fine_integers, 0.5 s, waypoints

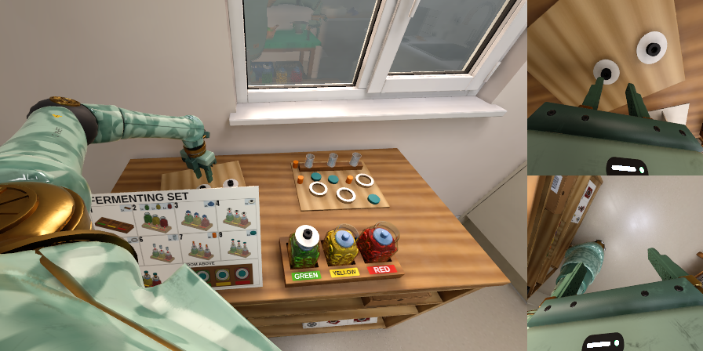R 358 -444 235, 0 0 -100, 0 -100 0, 110. L 412 546 93, 1 -1 -100, 18 -98 1, 40. Base. Head 36 45. Camera 104 48 645, 57 42 -71, 59 -81 0
35751,-44367,23512,31405,46,1,11000,41160,54643,9325,31218,2824,156,4033,0,0,0,6307,7868

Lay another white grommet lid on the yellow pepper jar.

35760,-44414,23519,31401,31,-3,11000,40112,56510,7539,31215,2983,50,4033,12,-1,-1,6301,7869
